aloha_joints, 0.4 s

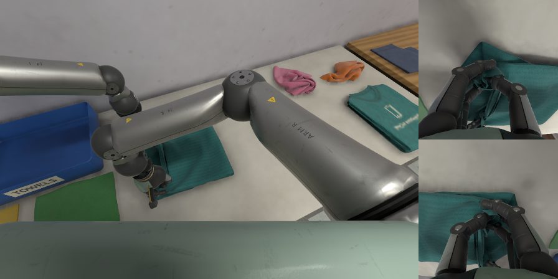R joints 83 -24 -104 86 -84 -6 88, 305 173 40, 2 -8 -100, -38 92 -8, 0, tips 0 -1 141, 23 -3 142, 0 16 148, -23 -4 141. L joints 102 44 -126 107 -56 1 -97, 498 239 44, 2 -8 -100, 39 -92 8, 0, tips 0 2 142, 23 4 142, 0 -15 148, -23 0 143. Torso joints 740. Base. Head 0 58. Camera 124 3 652, 53 0 -85, 0 -100 0
[1.782, 0.763, -2.206, 1.869, -0.982, 0.020, -1.684, 0.00, 0.000, 0.002, 0.142, 0.023, 0.004, 0.142, 0.000, -0.015, 0.148, -0.023, 0.000, 0.143, 1.442, -0.411, -1.808, 1.508, -1.459, -0.105, 1.537, 0.00, 0.000, -0.001, 0.141, 0.023, -0.003, 0.142, 0.000, 0.016, 0.148, -0.023, -0.004, 0.141, 0.740, 0.000, 0.000, 0.000, -0.002, 1.011]

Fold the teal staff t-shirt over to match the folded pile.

[1.779, 0.754, -2.202, 1.865, -0.983, 0.020, -1.678, 0.00, 0.000, -0.013, 0.132, 0.023, 0.004, 0.141, 0.000, 0.005, 0.140, -0.023, 0.004, 0.141, 1.443, -0.399, -1.808, 1.522, -1.459, -0.107, 1.539, 0.00, 0.000, 0.014, 0.132, 0.023, -0.004, 0.141, 0.000, -0.006, 0.140, -0.023, -0.004, 0.141, 0.740, -0.001, 0.003, 0.000, -0.002, 1.010]
